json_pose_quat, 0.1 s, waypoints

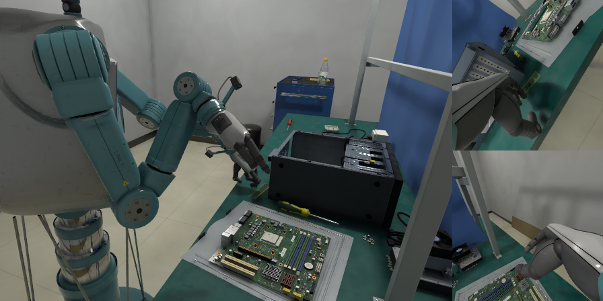R 389 -347 268, 63 -22 -75, -31 -95 2, 19, tips 15 23 125, 15 70 126, 6 44 74. L 560 4 8, 15 9 -98, -51 86 0, 22, tips 17 -21 106, 17 -72 108, 6 -44 74. Camera 93 -790 495, 40 84 -36, 91 -42 3
{"right": {"position": [0.389, -0.347, 0.268], "rotation": [0.064, 0.923, -0.142, 0.351], "gripper": 0.019, "thumb": [0.015, 0.023, 0.125], "index": [0.015, 0.070, 0.126], "middle": [0.006, 0.044, 0.074]}, "left": {"position": [0.560, 0.004, 0.008], "rotation": [0.085, -0.264, 0.960, 0.025], "gripper": 0.022, "thumb": [0.017, -0.021, 0.106], "index": [0.017, -0.072, 0.108], "middle": [0.006, -0.044, 0.074]}}

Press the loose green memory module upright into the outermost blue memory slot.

{"right": {"position": [0.389, -0.347, 0.267], "rotation": [0.064, 0.922, -0.142, 0.354], "index": [0.015, 0.071, 0.126], "middle": [0.006, 0.044, 0.073]}, "left": {"position": [0.572, 0.002, 0.018], "rotation": [0.038, -0.265, 0.963, 0.013], "thumb": [0.016, -0.021, 0.106], "index": [0.016, -0.073, 0.108]}}
